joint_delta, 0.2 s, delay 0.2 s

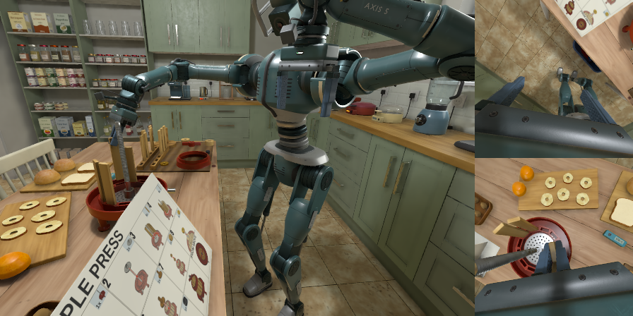R joints 95 41 -104 80 -100 57 -144, 636 -239 252, 45 6 -89, 14 -99 0, 10. L joints 125 73 -96 122 114 -107 52, 329 307 420, 0 0 -100, 0 -100 0, 110. Torso joints 466. Base. Camera 743 633 490, -56 -75 -35, -81 59 2

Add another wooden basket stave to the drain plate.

R489496499489498488491490 B500500500
